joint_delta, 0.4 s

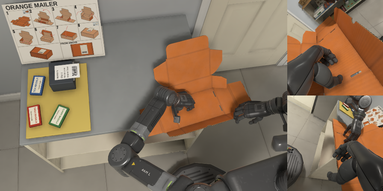R joints 5 52 -17 137 71 -71 -17, 275 -157 892, -4 9 -99, 40 91 7, 44, tips 15 17 124, 21 76 125, 4 76 125, -13 76 122, -27 79 109. L joints 52 34 -66 92 83 -62 -44, 429 62 817, 1 1 -100, -1 100 1, 38, tips 15 -21 124, 21 -74 125, 4 -74 125, -13 -77 122, -27 -79 109. Torso joints 313. Base. Camera 24 412 2048, 39 -15 -91, -30 -95 2

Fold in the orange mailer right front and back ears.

R401475576498395561631538t501478500i500522500m500522500r500521500l500517497 L495498491492489499498504t500502500i501498501m500499500r500501500l500500500 B500500500
